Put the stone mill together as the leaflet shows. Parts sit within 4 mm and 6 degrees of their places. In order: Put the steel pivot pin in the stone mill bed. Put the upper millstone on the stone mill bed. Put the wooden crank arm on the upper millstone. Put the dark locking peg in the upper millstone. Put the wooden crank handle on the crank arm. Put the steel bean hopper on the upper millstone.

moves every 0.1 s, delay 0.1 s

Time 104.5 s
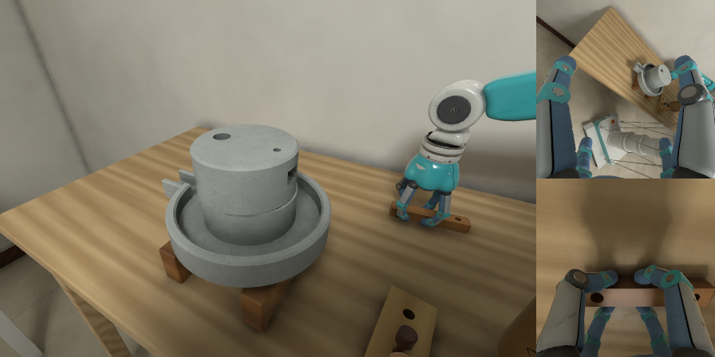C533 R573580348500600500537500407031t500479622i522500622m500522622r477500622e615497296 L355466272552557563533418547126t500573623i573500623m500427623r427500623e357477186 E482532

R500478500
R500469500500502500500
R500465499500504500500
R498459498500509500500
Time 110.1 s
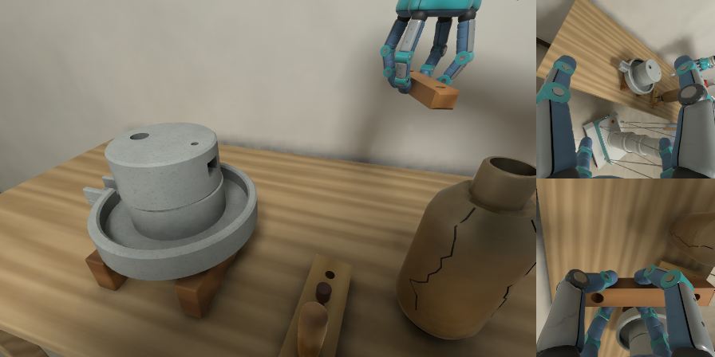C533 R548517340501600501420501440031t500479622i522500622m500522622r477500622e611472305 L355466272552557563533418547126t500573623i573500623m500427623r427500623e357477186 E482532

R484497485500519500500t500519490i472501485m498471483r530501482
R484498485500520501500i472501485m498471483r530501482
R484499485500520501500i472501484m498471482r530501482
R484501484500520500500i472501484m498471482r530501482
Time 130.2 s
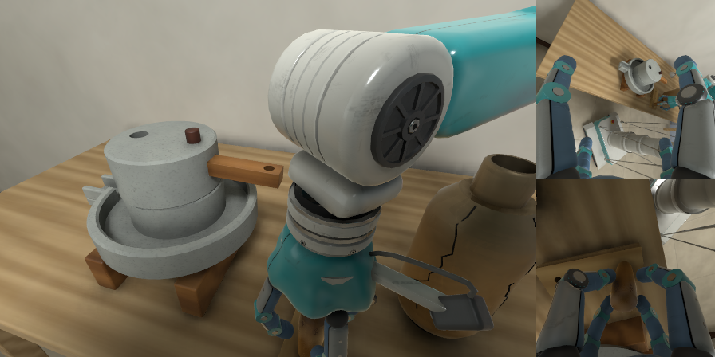C533 R510562284500600500401500485033t500477623i524500623m500523623r477500623e576498312 L355465272552557563533418547126t500573623i573500623m500427623r427500623e357477186 E482532

Rt500505500i496500500m500495500r505500500
Rt500505500i496500500m500495500r505500500
Rt500499500i496500500m500499500r505500500
Ri496500500r500500499
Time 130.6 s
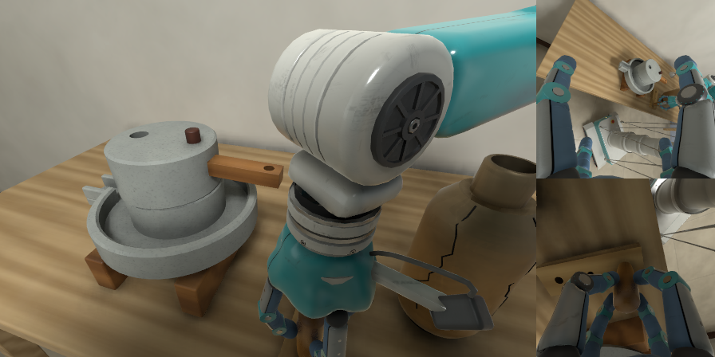C533 R510562284500600500401500485025t500481624i520500623m500520624r481500624e576498312 L355465272552557563533418547126t500573623i573500623m500427623r427500623e357477186 E482532

Rt500505498i495500498m500492497r507500497
Rt500516493i482500490m500479489r520500489
Rt500523488i472500482m500469480r530500481
R500499499t500518490i477500486m500474484r525500485
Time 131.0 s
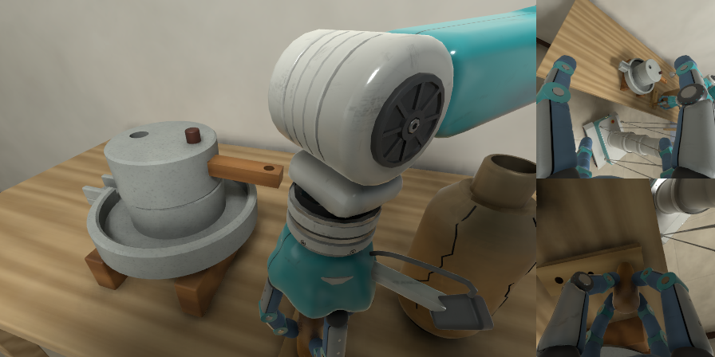C533 R510562284500600500401500485022t500482623i518500622m500518623r483500623e576498312 L355465272552557563533418547126t500573623i573500623m500427623r427500623e357477186 E482532

Rt500517491
Ri478500487
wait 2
R500492499
R500485499
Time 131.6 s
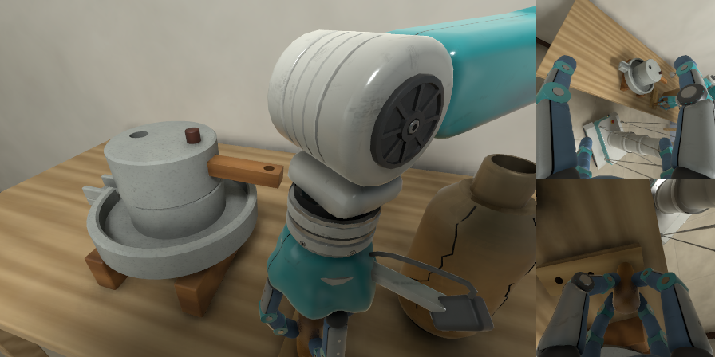C533 R510562284500600500401500485022t500483623i518500622m500518623r483500623e576498312 L355465272552557563533418547126t500573623i573500623m500427623r427500623e357477186 E482532

R500480500
R500477500
R500471500500502500500
R499464501500504500500e497478506
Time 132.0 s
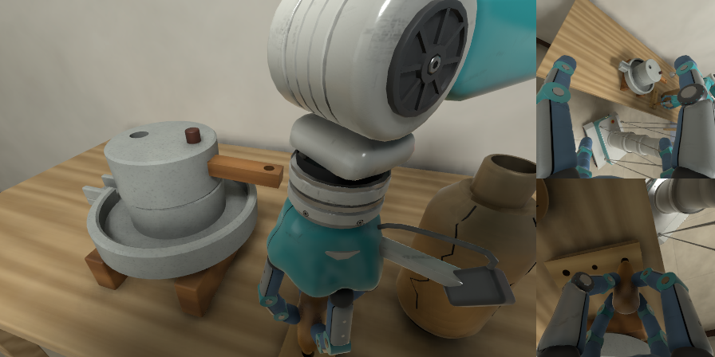C533 R510554284500600500401500485022t500483623i518500622m500518623r483500623e575494314 L355465272552557563533418547126t500573623i573500623m500427623r427500623e357477186 E482532

R497457507500506500500
R494452513500507500500
R492452520500508500500
R490453526500508500500
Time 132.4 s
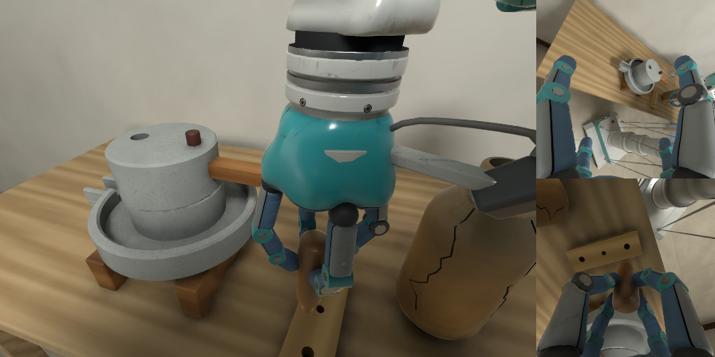C533 R508538288500600500400500493022t500483623i518500622m500518623r483500623e574484317 L355466272552557563533418546126t500573623i573500623m500427623r427500623e357477186 E482532

R490456531500508500500
R490457534500508500500
R490460536500508500500
R491465538500508500500
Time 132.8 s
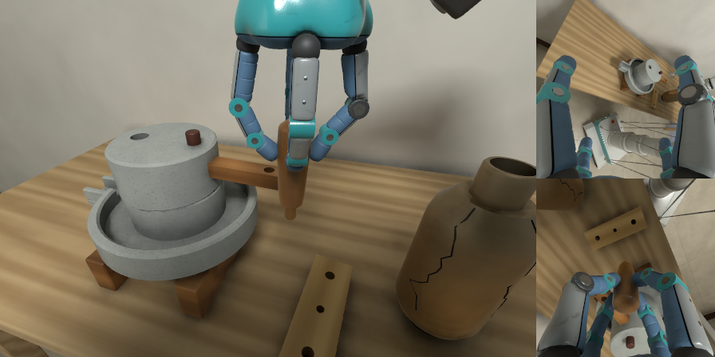C533 R504519301500600500400500505022t500483623i518500622m500518623r483500623e574472318 L355466272552557563533418546126t500573623i573500623m500427623r427500623e357477186 E482532

R492477539500508500500
R494490537500508500500t500518490i478501488r525501485
R496506524500506500500
R499517510500504500500
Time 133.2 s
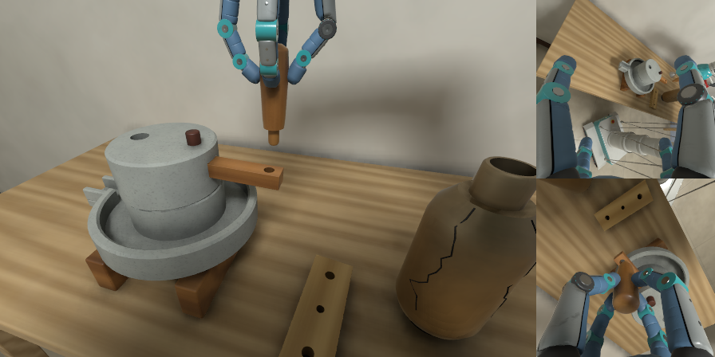C533 R501509318500600500401500517022t500483623i518500622m500518623r483500623e572466319 L355466272552557563533418547126t500573623i573500623m500427623r427500623e357477186 E482532

R500514502501502500500
hold
hold
hold
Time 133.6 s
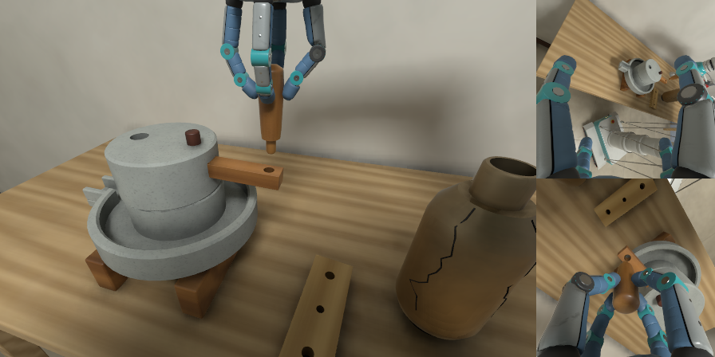C533 R500514320500600500402500521022t500483623i518500622m500518623r483500623e572469318 L355466272552557563533418547126t500573623i573500623m500427623r427500623e357477186 E482532

R499503498
R498508496i478501488m501475485r525501485
R498512496i478501488m501475485r525501485
R500514498i479501488m501475485r525501485
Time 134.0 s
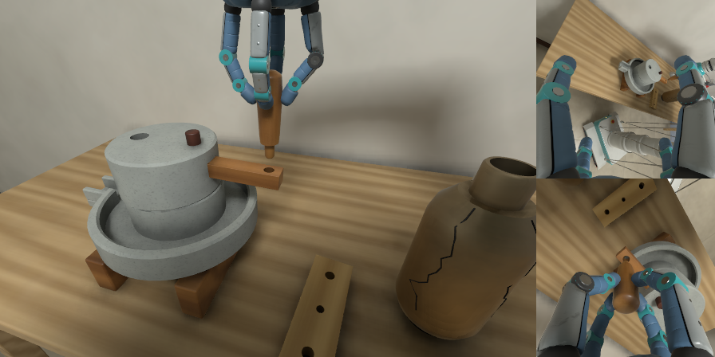C533 R500516320500600500402500521022t500483623i518500622m500518623r483500623e571470319 L355466272552557563533418547126t500573623i573500623m500427623r427500623e357477186 E482532

R501515500i479501488m501475485r525501485
R500514500i479501488m501475485r525501485
R500510500i479501488m501475485r525501485
R500506499i479501488m501475485r525501485
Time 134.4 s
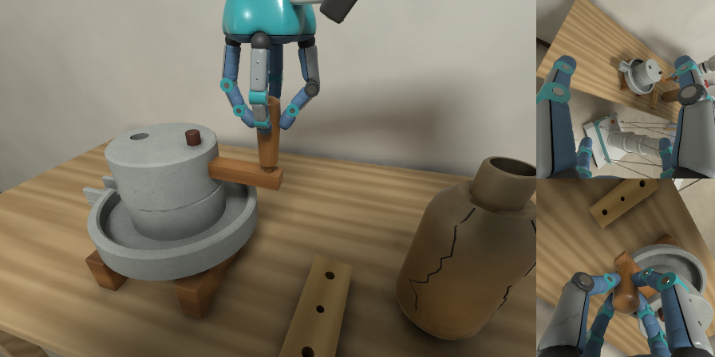C533 R499523320500600500402500521022t500483623i518500622m500518623r483500623e571474318 L355466272552557563533418547126t500573623i573500623m500427623r427500623e357477186 E482532

Ri479502488m501475485r525501485
Ri479502488m501475485r525502485
Ri479502488m501475485r525502485
Ri479502489m501475485r525502485
Ri479502489m501475485r525502485
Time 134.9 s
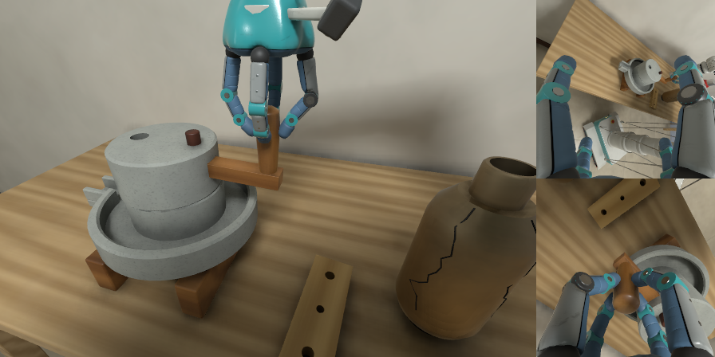C533 R499524320500600500402500521022t500483623i518500622m500518623r483500623e572475318 L355466272552557563533418547126t500573623i573500623m500427623r427500623e357477186 E482532

R500496500i479502489m501475485r525502485
R500494500i479502489m501475485r525502485
R501494501i479502489m501475485r525502486
R501496502i479502489m501475485r525502486
R501501501i479502489m501475485r524502485
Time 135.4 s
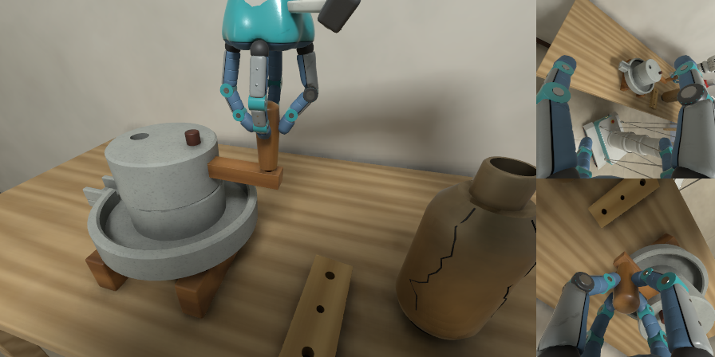C533 R499523320500600500402500521022t500483623i518500622m500518623r483500623e572474318 L355466272552557563533418547126t500573623i573500623m500427623r427500623e357477186 E482532

R500504500i479502489m501475485r525502485
R500504499i479502489m501475485r525502485
Ri479502489m501475485r525502485
Ri479502489m501475485r524502485
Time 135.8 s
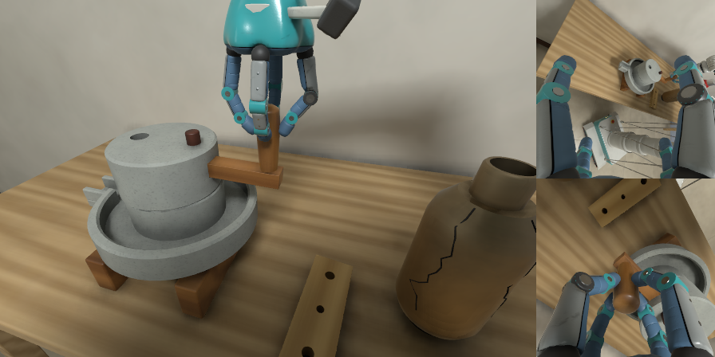C533 R500524320500600500402500521022t500483623i518500622m500518623r483500623e572475318 L355466272552557563533418547126t500573623i573500623m500427623r427500623e357477186 E482532

Ri479502489m501475485r525502485
Ri479502489m501475485r525502485
Ri479502489m501475485r524502485
Rt500510496i489501496m501486494r513501494
Rt500500499i499500500m500499500r501500500
R500498499t500499500i501500500m500501500r499500500
Rt500498500i503500500m500503500r498500500
Rt500497499i503500499m500503499r497500499
Rt500492500i508500500m500508500r491500500
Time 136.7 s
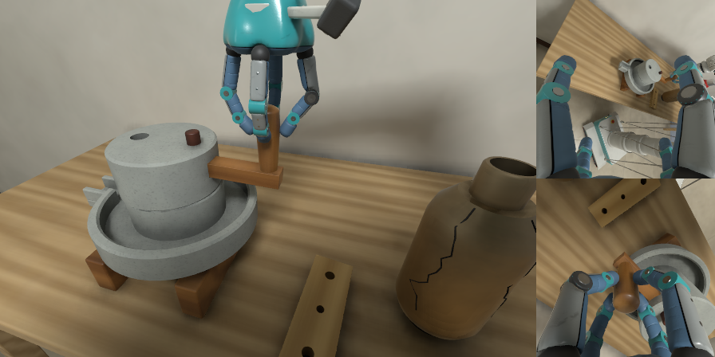C533 R499524320500600500402500521027t500480623i521500623m500520624r481500623e572475318 L355466272552557563533418547126t500573623i573500623m500427623r427500623e357477186 E482532

Rt500491500i508500500m500509500r490500500
Rm500507500r492500500
Rr496500500
hold
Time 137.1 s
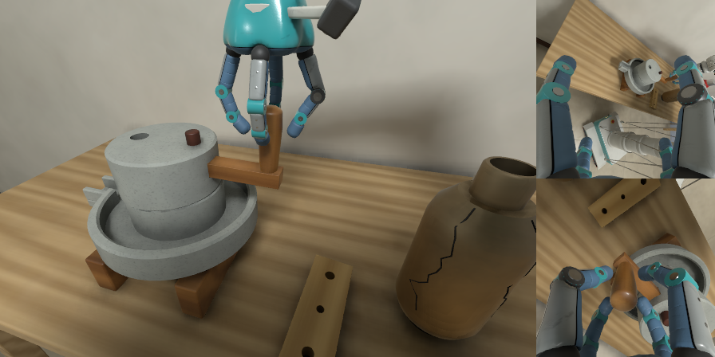C533 R499524320500600500402500521044t500471623i528500623m500528623r472500623e572475318 L355466272552557563533418547126t500573623i573500623m500427623r427500623e357477186 E482532

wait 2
R501492499
R501482499
R501472499
R501465500501501501500
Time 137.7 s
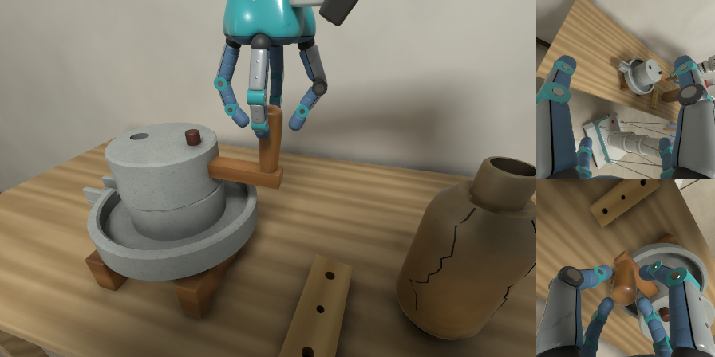C533 R500521320500600500402500521045t500471623i529500623m500529623r471500623e572473318 L355466272552557563533418547126t500573623i573500623m500427623r427500623e357477186 E482532

R509467506505501503500
R524475515510502506500e533483496
R537488523513502508500
R544501528515502508500
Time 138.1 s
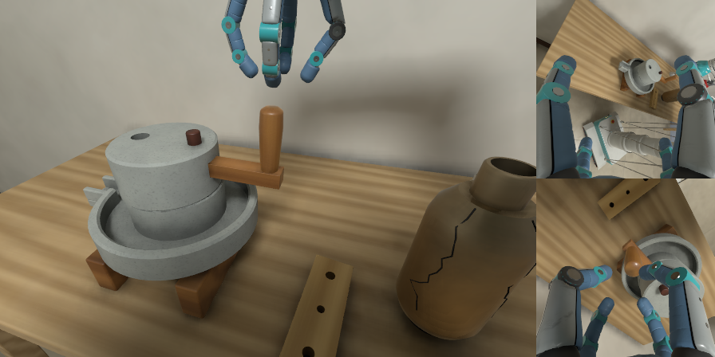C533 R504509324495600508403494522045t500471623i529500623m500529623r471500623e578466318 L355466272552557563533418547126t500573623i573500623m500427623r427500623e357477186 E482532

R545512528515503506500
R544517527514503505500
R544520527513503503500
R545521526512503502500
